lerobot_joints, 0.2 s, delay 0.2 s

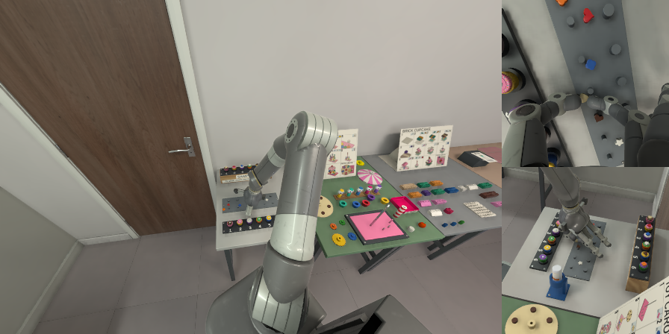R joints 53 39 28 121 -34 21 33, 504 -194 11, 18 7 -98, 73 -68 8, 8, tips 0 -19 159, 30 125 157, 0 13 161, -30 123 158. Torso joints 748. Camera 11 111 826, 64 -41 -66, -54 -84 0
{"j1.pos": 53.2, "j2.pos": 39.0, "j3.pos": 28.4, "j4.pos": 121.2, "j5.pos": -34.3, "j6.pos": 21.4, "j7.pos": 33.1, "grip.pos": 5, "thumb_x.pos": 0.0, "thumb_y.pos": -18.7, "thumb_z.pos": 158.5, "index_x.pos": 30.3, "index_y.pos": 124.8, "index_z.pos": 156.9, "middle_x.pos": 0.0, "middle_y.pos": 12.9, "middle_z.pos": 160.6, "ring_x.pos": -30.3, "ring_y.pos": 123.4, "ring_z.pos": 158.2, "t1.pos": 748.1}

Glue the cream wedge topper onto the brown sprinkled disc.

{"j1.pos": 54.3, "j2.pos": 38.0, "j3.pos": 29.7, "j4.pos": 121.5, "j5.pos": -34.0, "j6.pos": 22.6, "j7.pos": 31.8, "grip.pos": 4, "thumb_x.pos": 0.0, "thumb_y.pos": -18.7, "thumb_z.pos": 157.5, "index_x.pos": 30.3, "index_y.pos": 118.0, "index_z.pos": 162.5, "middle_x.pos": 0.0, "middle_y.pos": 10.9, "middle_z.pos": 159.6, "ring_x.pos": -30.3, "ring_y.pos": 121.0, "ring_z.pos": 160.6, "t1.pos": 748.1}
